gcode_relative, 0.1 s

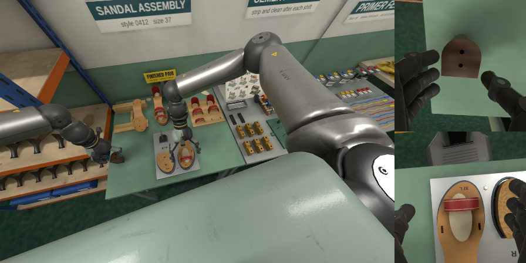R 371 -49 113, -48 7 -87, 11 99 2, 112, tips 0 -65 145, 23 64 147, 0 64 147, -23 64 147. L 486 298 89, 0 1 -100, -11 -99 -1, 50, tips 0 35 145, 23 -33 147, 0 -33 147, -23 -32 146. Base. Head -19 58. Camera 122 -21 709, 50 -17 -85, -33 -94 0

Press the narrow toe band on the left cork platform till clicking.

T1 G91 G1 X-1.4 Y-0.2 Z0.3 A-1.0 B-7.1 C0.1 S95.7
T1 M100 (thumb) 0.0 1.1 0.0
T1 M100 (index) 0.0 -3.5 -0.1
T1 M100 (middle) 0.0 -2.9 0.0
T1 M100 (ring) 0.0 -3.5 0.0
T2 G91 G1 X-0.3 Y-0.2 Z0.2 A0.0 B0.0 C0.0 S50.5
